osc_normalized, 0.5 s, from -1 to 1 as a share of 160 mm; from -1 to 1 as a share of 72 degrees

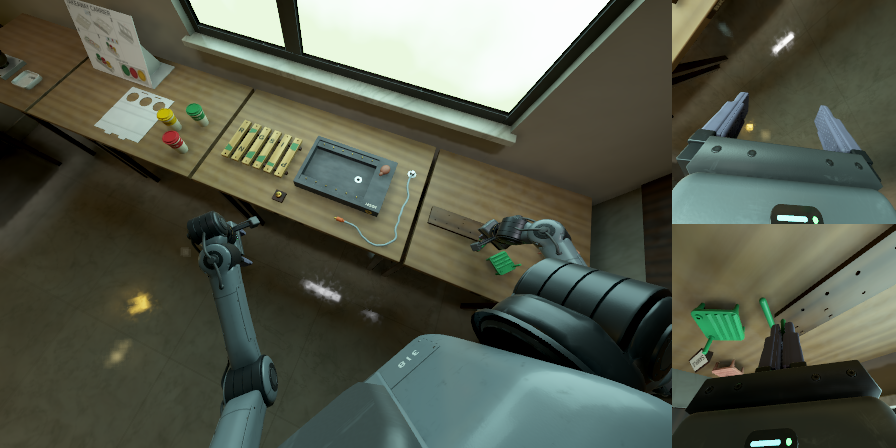R 76 -631 99, 1 -30 -95, 100 4 0, 6. L 520 116 201, 0 -2 -100, -96 28 -1, 94. Base. Camera 204 -31 915, 28 -20 -94, -57 -82 0

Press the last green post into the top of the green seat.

[-0.562, 0.025, -0.021, -0.013, 0.009, -0.266, 0.99, 0.000, 0.000, 0.000, 0.000, 0.000, 0.000, -1.00, 0.000, 0.000, 0.000]
